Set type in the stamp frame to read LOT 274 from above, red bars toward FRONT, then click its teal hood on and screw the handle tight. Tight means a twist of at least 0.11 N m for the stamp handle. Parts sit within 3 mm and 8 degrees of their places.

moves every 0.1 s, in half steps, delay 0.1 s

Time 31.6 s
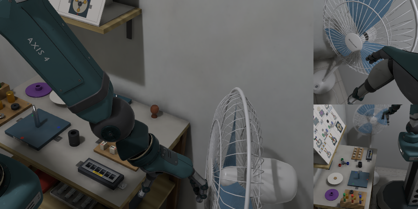C536 R513642363500600501600500503096t515488623i521606624m504606625e430520355

hold
B500500503
B500500510
B501500520
B501500530
B501500540
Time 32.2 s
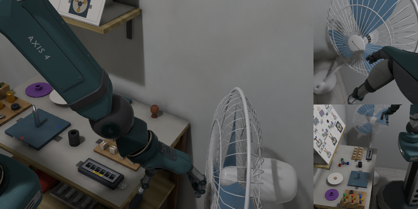C536 R512642368500600501600500508096t515488623i521606624m504606625e429520357

B501500549
R498500501 B501500558
R499500503 B502500565
B502500572
B502500577
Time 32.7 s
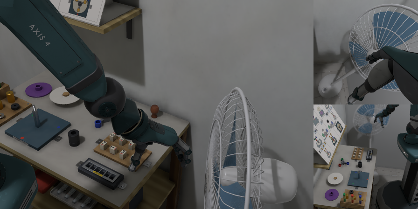C536 R504642389500600501596500529096t515488623i521606624m504606625e426520360

B502500581
B502500584
B502500586
B502500586
B503500586
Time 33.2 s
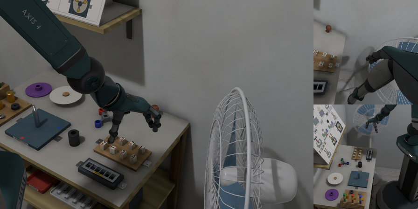C536 R487642415500600500583500556096t515488623i521606624m504606625e420520365

R498500501 B503500583
B502500580
B502500576
B502500570
B502500563
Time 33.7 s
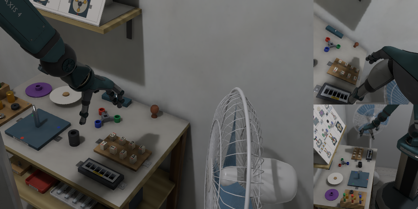C536 R463642433499600500565500576096t515488623i521606624m504606625e413520367

B501500555
R502500499 B501500547
B501500538
B501500528
B501500518
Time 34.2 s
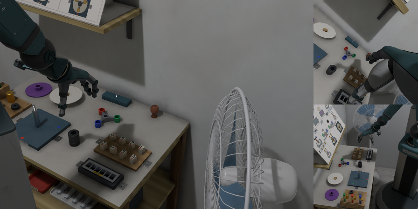C536 R449642441499600500552500585096t515488623i521606624m504606625e409520367

R502500499
hold
hold
hold
B500500500
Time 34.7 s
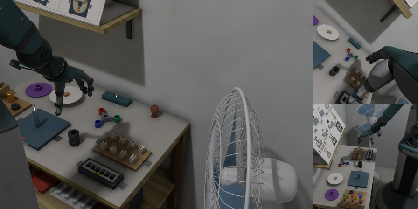C536 R447642441500600500551500586096t515488623i521606624m504606625e409520367

Ri499500500m500493500
Ri497500500m500467494
Ri495500500m501444473
Ri495500500m502448456
Rm502470460
Rm501491476
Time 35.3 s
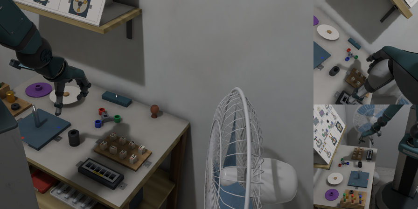C536 R447642441500600500551500586073t515488623i516605624m505548592e409520367

Rm500498492
Rm500499494
hold
R507504503t500508502i500486502
R530520514498500497500t500512502i500483502
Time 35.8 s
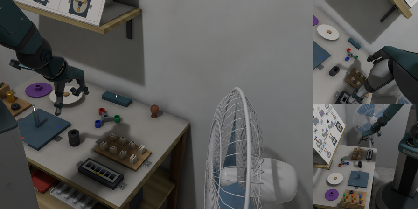C536 R447642441500600500551500586071t515488623i515605624m506543575e409520368

R555536524497500492500t500512501i500485501
R573548529496500490500t500511500i500489500
R582550528496500490500t500509500i500489500
R587550525496500490500t500511500i500489500
R590550523495500489500t500511500i500489500
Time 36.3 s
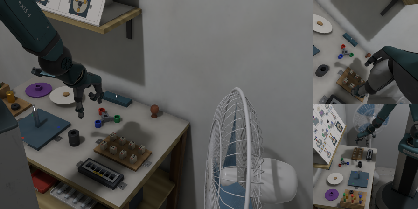C536 R461651447505600498551500586045t515504625i515584626m506543574e419525381

R593550519495500489500t500509500i500494500
R592550515495500489500t500509500i500494500
R592550510495500489500t500509500i500496500
R592550508495500492500t500499499i500497499
R593550505495500492500t501511498i501485497m500500498
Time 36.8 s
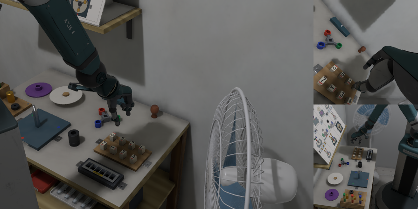C536 R486665452514599492550500586023t515519625i516572626m506543574e439539396

R584550501495500492500t500501500i500498500m500501500
R559552500497500492500t501515497i501488497m500500499
R535548499t499500500i499507501m500500501
R515530498m500500501
hold
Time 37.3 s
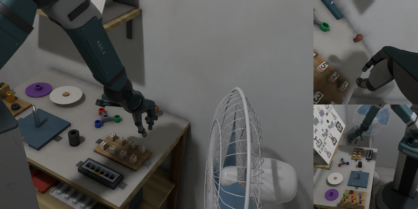C536 R502678453518598489550500586012t516527623i516565624m506543573e449549401

Rt500497501
hold
R499502498
R491512489499498498500
R479524478501498497500
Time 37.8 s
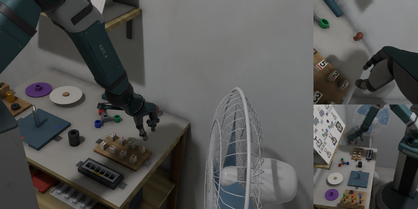C536 R502678452519598489551500586019t515523624i515570625m506543574e449549401

R472536471501498494500
R474540469501498494500
R483540480
R493534493
hold
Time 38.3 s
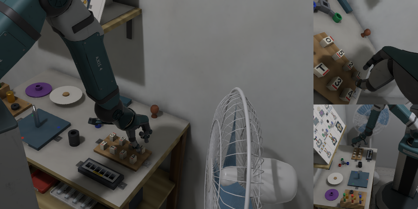C536 R496688446522597490549498587019t515523624i515570625m506543574e452554404

R500506500
hold
R500500500
hold
hold
R500502500e507498507
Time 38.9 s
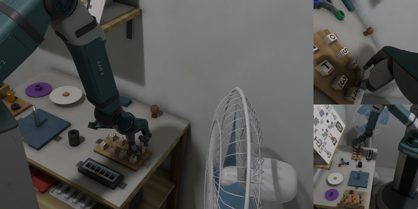C536 R496689446522597490549498587019t515523624i515570625m506543574e453555404

Re512496511
Re513496513
Re512496511
Re505496508
Re518492517
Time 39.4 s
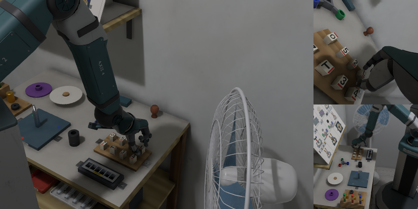C536 R496689446522597490549498587019t515523624i515570625m506543574e454554405

Re517494515
Re512498511
Re511494510
Re511494510
Re512494511
Re512494511
Re512494511
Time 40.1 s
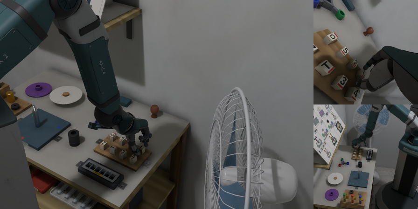C536 R496690446522597490549498587019t515523624i515570625m506543574e455554406

Re512494511
Re512496511
Re512496511
Re512496511
Re512496511
Re512496511
Re512496511
Re512496511
Re512496511
Re512496511
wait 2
Rt500506500i500496500
R500494500
R500476500i500496500
R493456497t500505500i500496500
R473444487501502502500t500504500i500496500
R445448473503502505500t500504500i500496500
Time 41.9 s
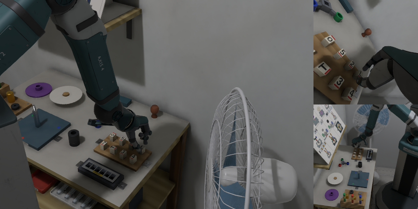C536 R495684446522597491549497587010t515530624i515566625m506543574e451548403

R419466462504504507500t500504500i500495500
R403488455505504508500t500504500i500495500
R396500452504502510500t499504500i500495500
R396502452504502510500t500504500i501495500
R400506454504500510500t500504500i501495500
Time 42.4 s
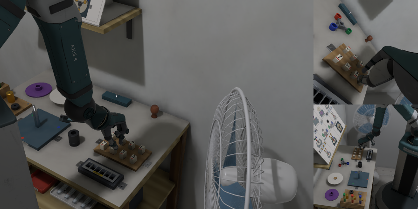C536 R473678435516599494551497586001t515535624i516559626m506543574e442539401

R410512460504500510500t500504500i501495500
R442526475t500504500i500495500
R474536488t500505500i500495500
R492532498t500503499i500496499
R498518501t500508497i501491497m500500497
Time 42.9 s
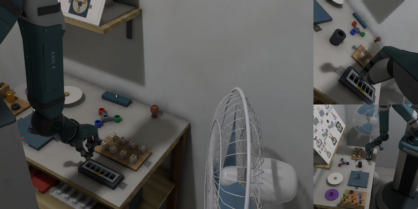C536 R458683428511599496551498586000t515540625i516553626m506543574e443544406

Rt500506498i501494498
Rt500505499i500499500m500500497
Rt500504499i500501500m500500499
Rm500500501
Rt501506498i501497499m500500501
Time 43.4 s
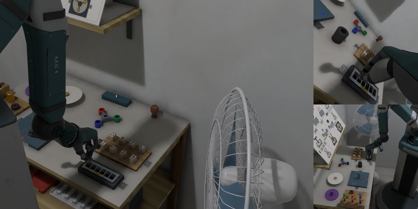C536 R458685428511599496551498586000t515540625i517551625m506543571e443545407

Rt500504499i501500500
Rt500503499i500501500m500500501
hold
Rm500500501
Rm500500501
hold
hold
hold
hold
hold
hold
hold
hold
Rt500503499
hold
hold
hold
hold
hold
hold
hold
Ri500502500
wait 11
Rt500503499
R500498500
R500486500i500502500e500486500
R500468500e500470500
R500452500e499454498
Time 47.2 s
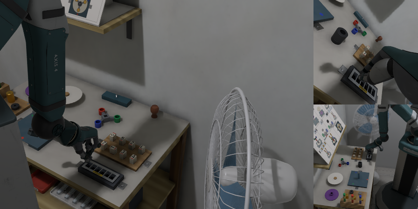C536 R458682428511599496551498586000t515539625i517550625m506543573e443541406

R499446498e495446496
R499446498e494446494
R500452500e498452497
R500460500e502460503
R500472500e508472512
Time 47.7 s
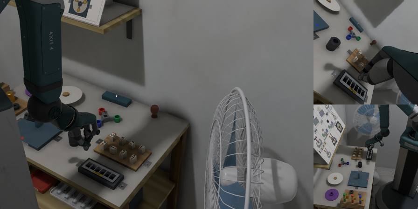C536 R458670428511599496551498586000t515539625i517550625m506543573e442531405

hold
hold
Ri500502500
hold
hold
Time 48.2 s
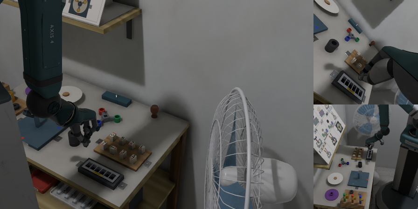C536 R457667428511599496551498586000t515539625i518550625m506543573e443527407

hold
R518506510t500502499i500503501
R539514520498500497500t500495500i499510502
R564524530497500495500t500486500i498519502
R581532538497500492500t500482500i498523501m500500501
R592534544496500490500i498519500
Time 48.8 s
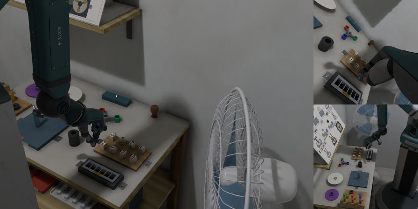C536 R467671433513599495551498586005t515531625i517560628m506543573e448532408

R596536546495498492500t500493499i499510498
R597536545495498492500i499501498
R593536543496496490500t500501500
R576536534497498492500
R554534525498498494500
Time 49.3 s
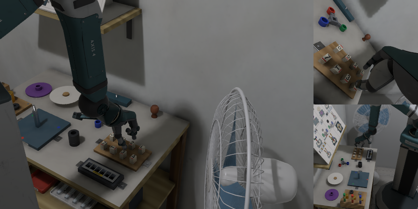C536 R491680444520598491549498587021t515522624i515572626m506543574e457544409

R529520512
hold
hold
R500500500
hold
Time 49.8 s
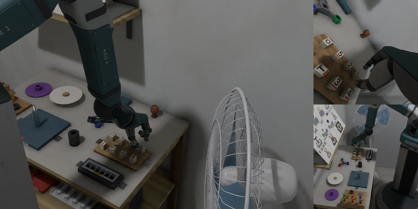C536 R496684446522597491549497587020t515523624i515572626m506543574e459547410

R500510500
R500520500501502502500
R500524500
R500522500501502502500
R500514500501502502500
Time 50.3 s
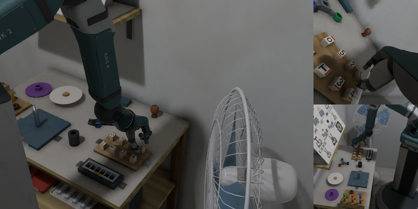C536 R496688446521597491550497587020t515523624i515572626m506543574e460551411

hold
hold
hold
Rt500504500i500494500
hold
Rt500504500i500494500
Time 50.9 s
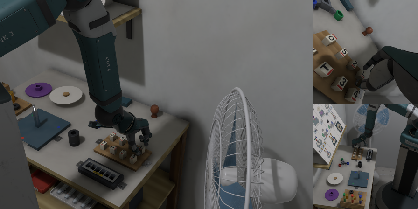C536 R496689446520597491551497586017t515524624i515570626m506543574e460552411

Rt500504500i500494500
Rt500504500i500494500
Rt500504500i501494500
Rt500504500i501494500
Rt500501500i500497499
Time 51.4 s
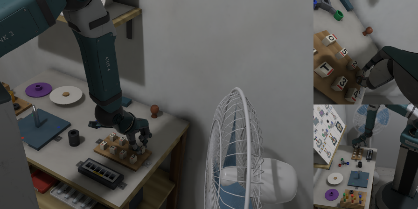C536 R496689446521597491551497586008t515529625i516562627m506543574e460552411

Rt501505499i501493498m500500498
Rt501508498i501491497m500500497
R500488500
R500468500t501510497i502491497m500500497
R484450494i502490497m500500497
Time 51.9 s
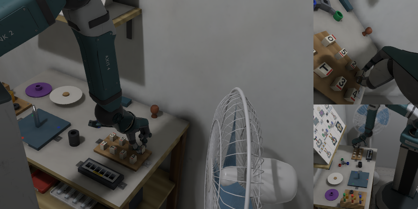C536 R496687446521597491551497586007t515530624i516560626m506544571e459549410

R459444481502500503500t501509498m500500497
R430456468503502505500m500500497
R409478458504502507500
R398494451504502510500m500500497
R395500450504500510500
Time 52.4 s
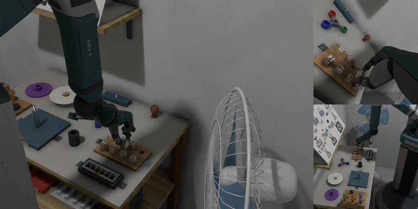C536 R478678438516598494552497586007t515529625i516559626m506544567e453538409

R399504453504500510500m500500497
R404508457504498507500
R425520467503498505500m500501497
R458534482500498504500
R484536494
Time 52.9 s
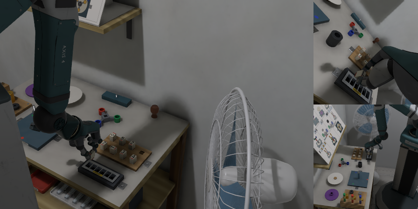C536 R458681429511599497551497586008t515529625i516559626m506545563e450542415

R496524500
R498510501
hold
hold
R503504501500504504500
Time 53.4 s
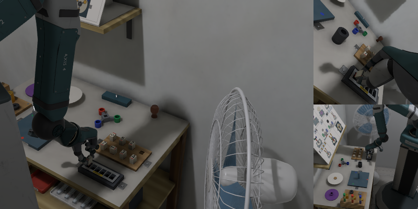C536 R457685429511599496551498586008t515529625i516559626m506545563e450546416

R504508500500508507500
R503510501
R500510500
R499510498
R500510500
